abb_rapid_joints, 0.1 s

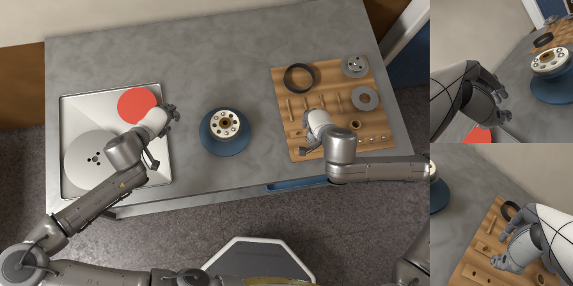R joints 82 54 -70 133 57 -86 87, 574 -70 103, 0 0 -100, 98 18 0, 16, tips 15 28 134, 16 74 135, 7 47 80, -11 44 71. L joints 37 105 -47 133 56 -20 45, 571 359 114, 31 -16 -94, -83 43 -34, 22, tips 15 -32 134, 25 -70 136, 6 -69 136, -11 -70 131. Torso joints 542. Base. Camera 198 177 1138, 29 4 -95, 7 -100 -2
T_ROB_R: MoveAbsJ [81.7,54.4,-69.6,132.8,56.9,-85.7,86.6], vmax, fine, tool0;
T_ROB_R: g_MoveTo 16.2;
T_ROB_R: Set_thumb [14.8,27.9,134.2];
T_ROB_R: Set_index [16.1,74.0,135.3];
T_ROB_R: Set_middle [7.1,46.6,80.0];
T_ROB_R: Set_ring [-10.6,43.6,71.1];
T_ROB_L: MoveAbsJ [37.3,105.0,-47.3,132.6,56.0,-19.7,44.9], vmax, fine, tool0;
T_ROB_L: g_MoveTo 21.7;
T_ROB_L: Set_thumb [15.4,-31.6,134.3];
T_ROB_L: Set_index [24.7,-69.6,135.6];
T_ROB_L: Set_middle [6.4,-69.3,135.7];
T_ROB_L: Set_ring [-11.2,-70.4,131.3];
Set_torso [541.7];
Set_base [0.0,0.0,0.0];

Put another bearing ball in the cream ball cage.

T_ROB_R: MoveAbsJ [78.0,63.4,-69.0,135.3,56.9,-79.3,80.1], vmax, fine, tool0;
T_ROB_R: g_MoveTo 16.0;
T_ROB_R: Set_thumb [15.0,27.9,134.2];
T_ROB_R: Set_index [15.9,74.0,135.2];
T_ROB_R: Set_middle [6.9,47.3,79.7];
T_ROB_R: Set_ring [-10.6,43.6,70.8];
T_ROB_L: MoveAbsJ [37.0,104.9,-47.3,132.5,55.5,-19.7,45.2], vmax, fine, tool0;
T_ROB_L: Set_thumb [15.0,-31.4,134.3];
T_ROB_L: Set_index [24.8,-69.0,135.7];
T_ROB_L: Set_middle [6.4,-69.5,135.7];
T_ROB_L: Set_ring [-11.3,-70.5,131.3];
Set_torso [543.4];
